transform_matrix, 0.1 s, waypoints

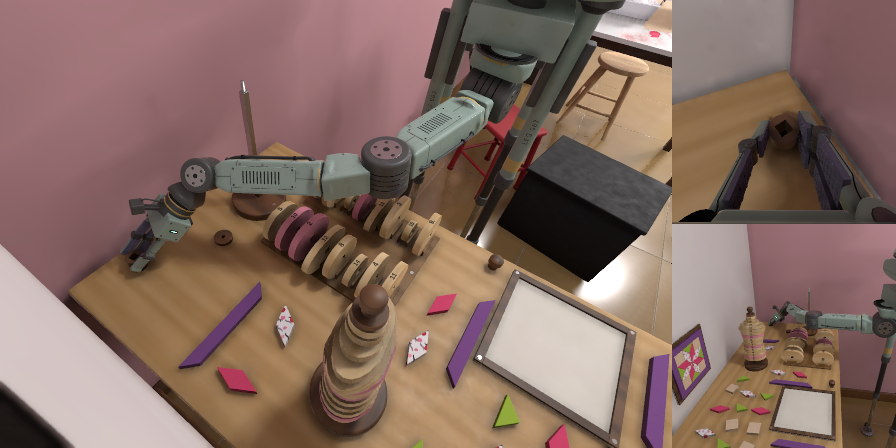R 861 -560 23, 61 -42 -67, -57 -82 0, 35. Base. Camera 1107 -5 695, -60 -24 -76, -43 90 6
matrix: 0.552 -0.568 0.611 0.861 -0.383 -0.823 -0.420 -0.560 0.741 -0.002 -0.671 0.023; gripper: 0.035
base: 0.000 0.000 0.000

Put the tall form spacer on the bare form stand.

matrix: 0.550 -0.568 0.612 0.861 -0.382 -0.823 -0.420 -0.560 0.743 -0.003 -0.670 0.043; gripper: 0.024
base: 0.001 0.000 0.000
